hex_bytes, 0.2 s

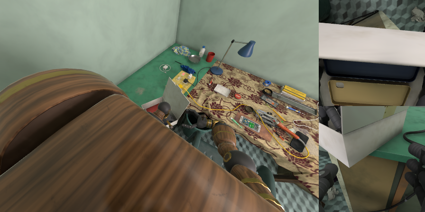R 200 728 348, -91 21 37, 35 -9 93, 98, tips 0 -59 145, 23 57 146, 0 57 147, -23 57 147. L 31 762 320, 1 100 1, -88 2 -47, 126, tips 0 83 141, 23 -80 143, 0 -80 143, -23 -80 143. Camera 1498, 0 85 53, 100 0 0

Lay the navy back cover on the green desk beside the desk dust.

8017FE80580280080036B8008008008008008008008008008008008007FF8068008008007FE0008007EA80D80080F807800800800800813804
